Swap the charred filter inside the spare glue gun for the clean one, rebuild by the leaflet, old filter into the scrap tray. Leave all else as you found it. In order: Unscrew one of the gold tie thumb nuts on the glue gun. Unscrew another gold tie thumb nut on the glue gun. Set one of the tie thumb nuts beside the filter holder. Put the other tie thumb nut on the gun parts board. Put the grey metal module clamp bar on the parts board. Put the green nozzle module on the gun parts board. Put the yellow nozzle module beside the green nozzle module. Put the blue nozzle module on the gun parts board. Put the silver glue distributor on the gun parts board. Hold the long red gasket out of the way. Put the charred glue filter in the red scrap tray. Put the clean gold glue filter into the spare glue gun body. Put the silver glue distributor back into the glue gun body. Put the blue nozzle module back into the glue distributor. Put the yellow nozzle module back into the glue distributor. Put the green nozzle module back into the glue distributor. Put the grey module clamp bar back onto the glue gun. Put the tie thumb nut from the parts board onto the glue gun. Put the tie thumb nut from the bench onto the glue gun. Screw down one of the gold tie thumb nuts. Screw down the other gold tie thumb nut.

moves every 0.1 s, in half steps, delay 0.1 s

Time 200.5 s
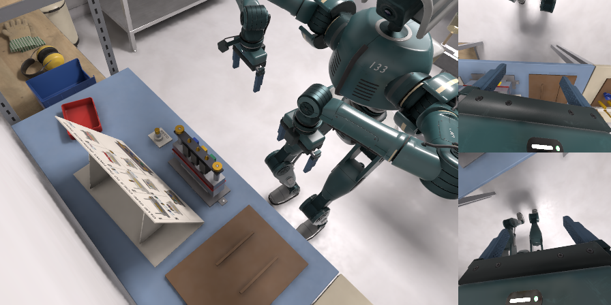C556 R524689453501600501447500585110e515645526 L555691384500600501553501415110e616634338

hold
L500488500
L500468500
L500454500
L500450500
L500462500
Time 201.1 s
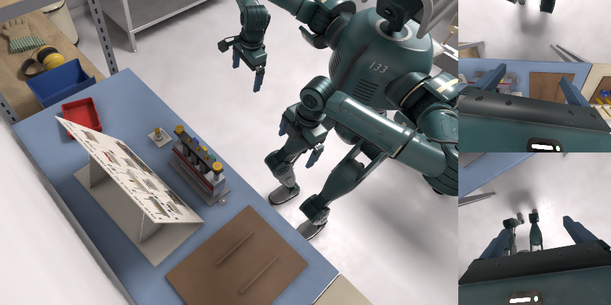C556 R524689453501600501447500585110e515645526 L555682384499600501553501415110e617631339

L500482500
L500496500
hold
hold
B502498501
B507494504
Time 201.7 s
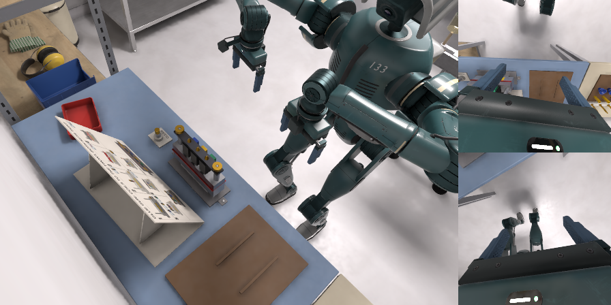C556 R524689453501600501447500585110e514645526 L555680384499600501553501415110e617630340

B514488508
B521482512
B528476515
B533472518
B536469520
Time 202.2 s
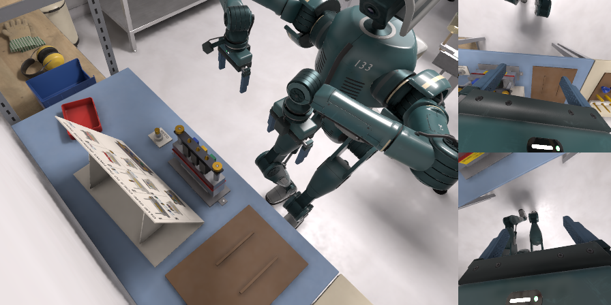C556 R508689450501600501443500582110e495645523 L543680383499600501557501418110e606630342

B538467522
B539466522
B539467522
B538468521
B535470520
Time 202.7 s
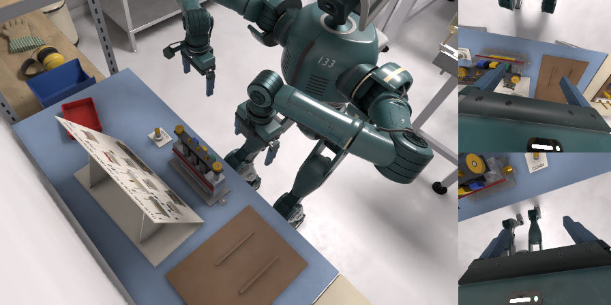C556 R484689444501600501437500577110e469645517 L524680380500600500563501423110e592630344

B531474517
B526478514
B520483511
B513489508
hold
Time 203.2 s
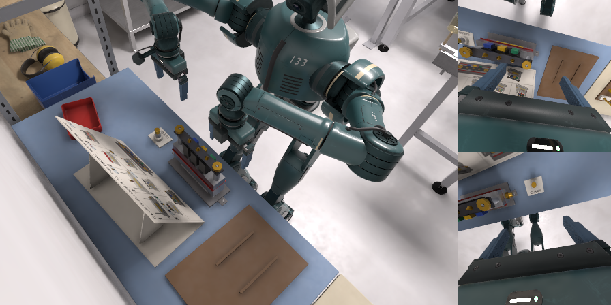C556 R466689439501600501432500574110e445645509 L509680377500600501568501426110e578630344

hold
hold
hold
hold
hold
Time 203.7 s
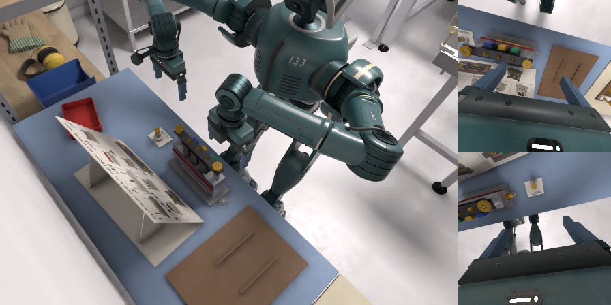C556 R465689438501600501432500574110e443645509 L509680377500600500568501426110e577630344

hold
R500502500 L500504500
R500516500e500514500 L500514500e500514500
R500532500e500532500 L500530500e500532500
R500540500e500542500 L500540500e500542500
R500536500e500538500 L500536500e500538500
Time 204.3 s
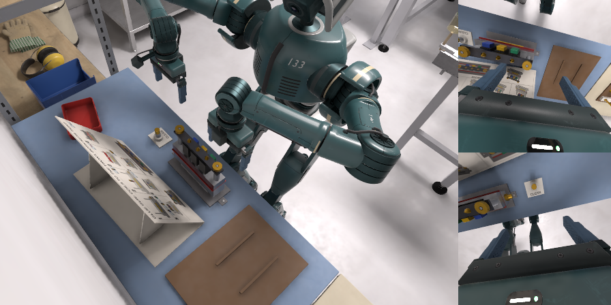C556 R465694438501600501432500574110e443650509 L509685377500600500568501426110e577636344

R500524500e500526500 L500526500e500526500
R500510500
hold
hold
hold
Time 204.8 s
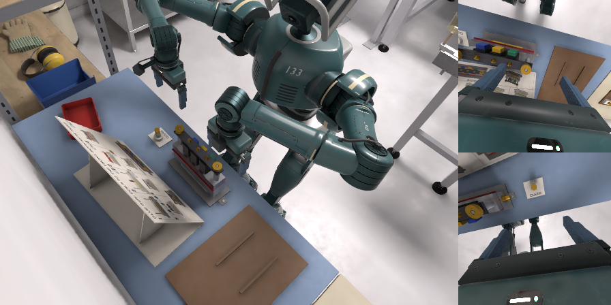C556 R465698438501600501432500574110e443654509 L509689377499600500568501426110e577639344

R501500498500516500460
R502498494500536500460
R504492487500556500460
R507490479500568500460 L500500500500498500500
R509488473500574500460e504478474 L498500499500484500500
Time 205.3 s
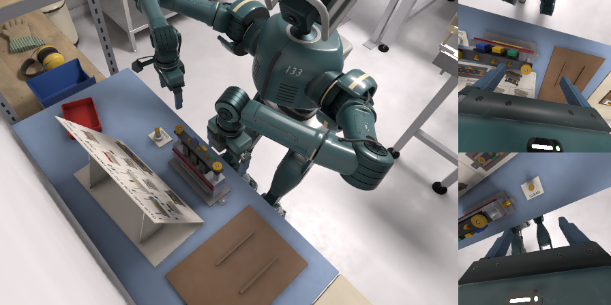C556 R466697437501600501453500588089e443653507 L509689377500600500568501426110e577639344

R509486471500578500464e505476472 L498500499500468500460
R510486470500580500500e505476470 L496498501500450500460
R510486468498578499500e506478468 L491498503500438500460
R510486468497578501500e508476469 L489500503500434500460
R510486468500578500500e510472470 L489500501500434500460
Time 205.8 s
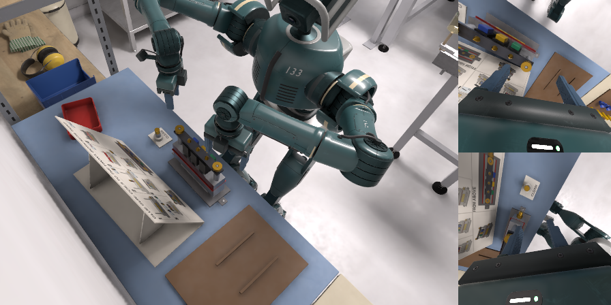C556 R468693428501600500530499595044e445645497 L507689377500600500592500460086e576636346

R511488466500578500500 L491500501500438500463
R509488465498578499500 L491502501500444500500
R510490468498578499500 L491502501500450500500
R510490468500578500500 L491502501500456500500
R510492468500578500500 L494502500500460500500e497486510
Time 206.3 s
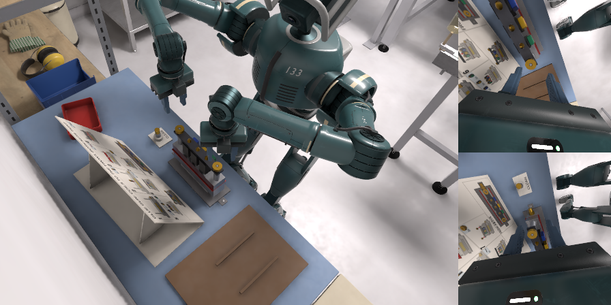C556 R471690419501600500587499550044e448639488 L505689377500600500599500513044e574634348

R510494468497578501500 L496502501500464500500
R509496471497574501500e516476476 L495504503500468500500
R508500475500568500500e515478480 L496506501500468500500
R504504480500556500500e511484485 L496506499498468499500
R502506486498544499500 L497508501499472502500
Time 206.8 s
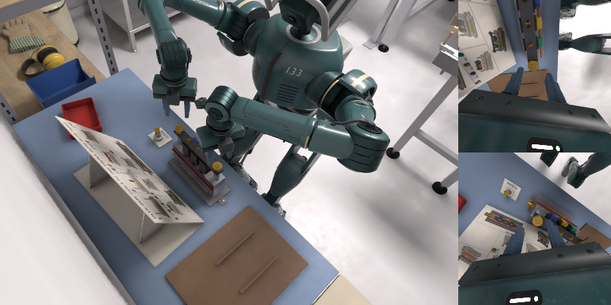C556 R474689411500600501599500483044e451634482 L504691377500600500589500545044e573631350

R502508492498538499500 L499514502499482502500
R502510494500532500500 L500518500500490500500
R501516496500522500500 L500516500
R501520498500512500500 L500512500
R500516500
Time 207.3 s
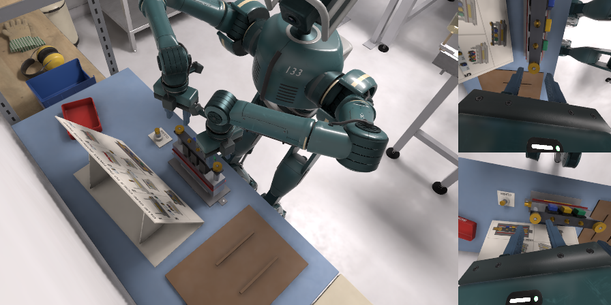C556 R474692409500600500589500455044e452634480 L503694377500600500583500556044e573632349

R500512500
hold
hold
hold
R500514500 L498520499
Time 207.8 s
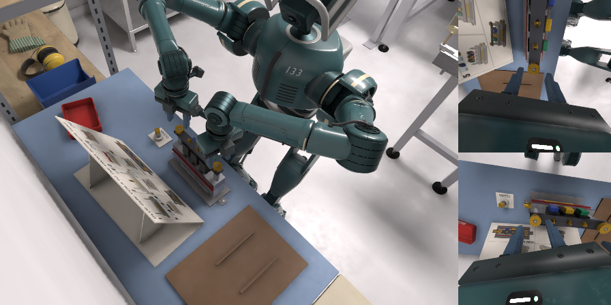C556 R474695409500600500589500455044e451634480 L503695378500600500583500556044e573632349

R501530498 L496538499
R501536498 L496538499
R501532498 L500526500
R500526500 L501514503
R500518500500500500476 L500504500500500500476
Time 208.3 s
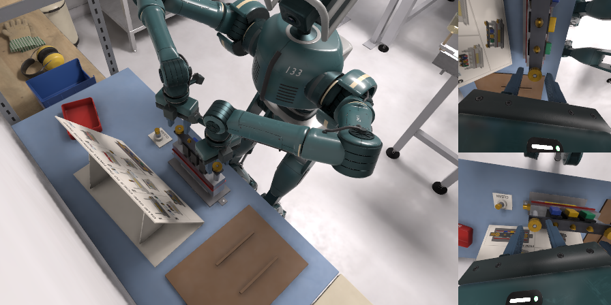C556 R474702409500600500589500455044e450638479 L503702377500600500583500556044e571635348

R500510500 L498502499
R500506500 L500502500
L500502500
hold
hold
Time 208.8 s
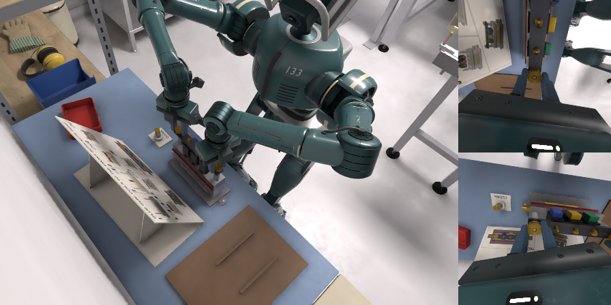C556 R474704409500600500589500455025e450638479 L503703377500600500583500556027e571635348

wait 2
R499500502500488500500 L500502500500488500500
R499500502500470500500 L500502500498470499500
R499500502500438500500e497508501 L500502500498436499500e501480511
R499500502500406500500 L500502500500406500500
R499500502501390503500 L500502500499392502500
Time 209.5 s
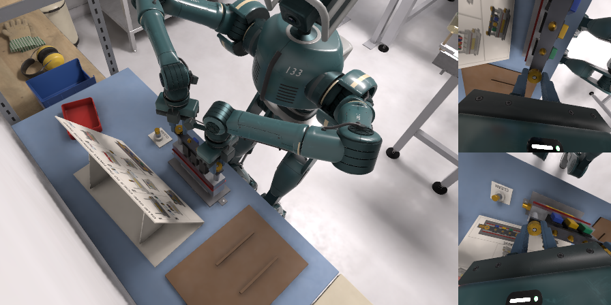C556 R474704409500600500599500487025e449639479 L503703377500600500559500581027e571633349

R499500502501388503500 L502500501498388499500e500470519
R499500502501388503500 L502500501498388499500
R499500502501388503500e494514498 L502500501498390499500e498468525
R499500502501390503500 L501500503500390500500
R499500502501390503500 L501500503500390500500
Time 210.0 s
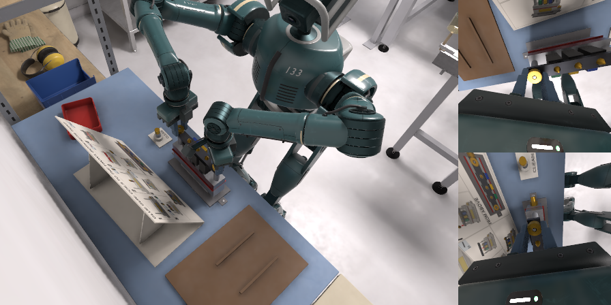C556 R474704409500600500560500580025e447645479 L503702377500600500460500592027e571626354

R499500502502390501500 L501500503498390499500e496466532
R499500502502388501500e496514499 L501500503498388499500e495478522
R500500500500388500500 L501500503500388500500e498496506
R500500500501390503500 L501500503500390500500e498500499
R500500500501390503500 L501500503500390500500e498500499
